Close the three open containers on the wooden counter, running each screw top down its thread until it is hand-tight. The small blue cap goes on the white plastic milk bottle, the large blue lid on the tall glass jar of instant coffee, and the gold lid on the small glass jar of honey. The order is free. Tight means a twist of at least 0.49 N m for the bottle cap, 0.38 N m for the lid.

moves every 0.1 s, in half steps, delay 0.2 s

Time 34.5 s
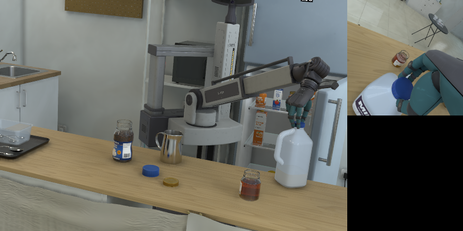C515 R624611667503600498427501432033t508521621i526567623m505570622r492529564l483531557e628571708

R500504500503500501500r499500500
R500502500t501500500i501501500m500501500r500500499
R499500498r500500499
R499494498t501496500i500505500m500504500r500500501l500500501
R500486500t504495501i499510500m500509500r500501505l500500502
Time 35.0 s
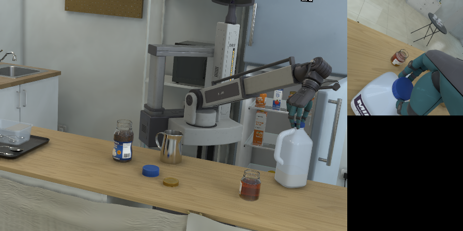C515 R624611667501600501427502432038t507519621i526570623m505572623r492528565l483531557e629571707

R500478500t506493501i497514500m501513500r500501506l500500505
R499476498499498503500t505492501i498512500m501512500l500500507
R502482499485484513500t504491501i499511500m501510500r499502508l500500510
R507488502473470526500t502493500m500506500r499502507l499501508
R510490505464462531500
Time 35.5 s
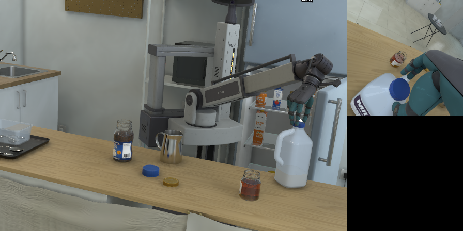C515 R625607667500600501427501432059t513511622i524584623m506585623r492529570l483531561e629567707

R510490505463462529500i499501500
R507488502475456514500r500500501l500501502
R504484499492454503500
R501484497499460498500
R501490497498470501500
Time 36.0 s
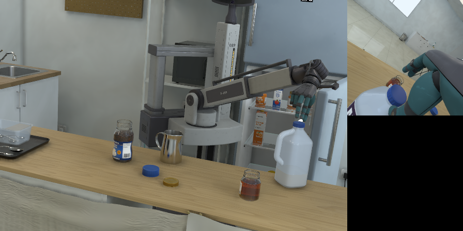C515 R627603667484595472455468417071t515505622i524591623m506591623r491531578l482532569e629575724

R501496497496482501500
hold
R499500498
hold
Rt501500500i500501500
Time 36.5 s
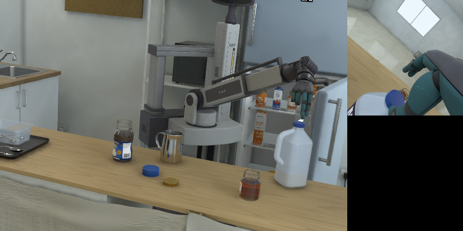C515 R627601667490594468476466409072t515505622i523591623m506591623r491531578l482532570e622574727

Rt516508502i501507498m500504500r500500501
Rt544532496i502524491m500520498r499506514l499502507
Rt555557479i502537482m499535493r494546539l492520527
Rt538574461i502538475m498548479r492585530l482557529
Rt499573454m498539476r493595502l479578507
Rt484547469l486563489
